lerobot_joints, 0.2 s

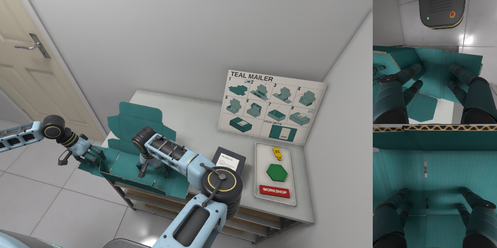R joints 76 31 -97 95 76 -77 -22, 453 -88 816, 0 0 -100, 1 100 0, 97, tips 18 -56 131, 19 56 132, -19 54 132, -19 -57 131. L joints 49 58 -66 111 81 -72 -45, 418 166 833, -1 -35 -94, 3 94 -35, 49, tips 19 33 131, 19 -32 131, -19 -32 131, -19 33 131. Torso joints 686. Base. Camera 148 -316 1548, 61 17 -78, 25 -97 -1
{"right_j1.pos": 75.7, "right_j2.pos": 30.6, "right_j3.pos": -96.7, "right_j4.pos": 95.3, "right_j5.pos": 76.0, "right_j6.pos": -77.0, "right_j7.pos": -22.2, "right_grip.pos": 86, "right_thumb_x.pos": 18.4, "right_thumb_y.pos": -56.4, "right_thumb_z.pos": 131.5, "right_index_x.pos": 18.6, "right_index_y.pos": 56.3, "right_index_z.pos": 131.8, "right_middle_x.pos": -18.6, "right_middle_y.pos": 54.0, "right_middle_z.pos": 132.0, "right_ring_x.pos": -18.6, "right_ring_y.pos": -56.6, "right_ring_z.pos": 131.5, "left_j1.pos": 48.7, "left_j2.pos": 57.7, "left_j3.pos": -66.1, "left_j4.pos": 110.6, "left_j5.pos": 80.6, "left_j6.pos": -71.6, "left_j7.pos": -45.2, "left_grip.pos": 43, "left_thumb_x.pos": 18.8, "left_thumb_y.pos": 32.6, "left_thumb_z.pos": 130.8, "left_index_x.pos": 18.6, "left_index_y.pos": -32.1, "left_index_z.pos": 130.8, "left_middle_x.pos": -18.6, "left_middle_y.pos": -32.3, "left_middle_z.pos": 130.8, "left_ring_x.pos": -18.6, "left_ring_y.pos": 32.9, "left_ring_z.pos": 130.5, "t1.pos": 686.4, "forward.pos": 0.0, "left.pos": 0.0, "turn_left.pos": 0.0}

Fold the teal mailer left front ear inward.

{"right_j1.pos": 75.0, "right_j2.pos": 30.1, "right_j3.pos": -97.2, "right_j4.pos": 94.3, "right_j5.pos": 75.7, "right_j6.pos": -76.6, "right_j7.pos": -22.5, "right_grip.pos": 88, "right_thumb_x.pos": 18.3, "right_thumb_y.pos": -57.6, "right_thumb_z.pos": 131.4, "right_index_x.pos": 18.6, "right_index_y.pos": 57.1, "right_index_z.pos": 131.7, "right_middle_x.pos": -18.6, "right_middle_y.pos": 57.1, "right_middle_z.pos": 131.8, "right_ring_x.pos": -18.6, "right_ring_y.pos": -56.4, "right_ring_z.pos": 131.5, "left_j1.pos": 50.5, "left_j2.pos": 51.9, "left_j3.pos": -67.0, "left_j4.pos": 107.7, "left_j5.pos": 78.4, "left_j6.pos": -73.6, "left_j7.pos": -42.3, "left_grip.pos": 44, "left_thumb_x.pos": 18.8, "left_thumb_y.pos": 32.6, "left_thumb_z.pos": 130.9, "left_index_x.pos": 18.6, "left_index_y.pos": -33.2, "left_index_z.pos": 131.7, "left_middle_x.pos": -18.6, "left_middle_y.pos": -32.7, "left_middle_z.pos": 130.8, "left_ring_x.pos": -18.6, "left_ring_y.pos": 32.7, "left_ring_z.pos": 131.4, "t1.pos": 685.7, "forward.pos": 0.1, "left.pos": 0.0, "turn_left.pos": 0.0}
